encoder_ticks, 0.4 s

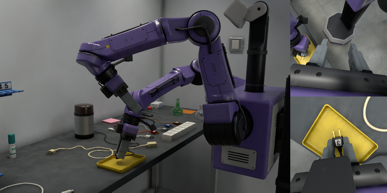R joints 118 -15 65 72 -44 -65 49, 473 203 841, 21 22 -95, 74 -68 0, 23. L joints 170 -3 -26 101 74 -138 72, 350 295 1053, -43 -47 -77, -74 68 -1, 48. Torso joints 601. Camera -202 1110 1262, 52 -83 -18, -85 -53 1
3385,1882,2782,2868,1542,1308,2600,23,3978,2016,1755,3200,2885,475,2871,48,601

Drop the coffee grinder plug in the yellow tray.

3384,1881,2781,2867,1540,1312,2600,0,3976,2014,1752,3198,2890,466,2874,48,600
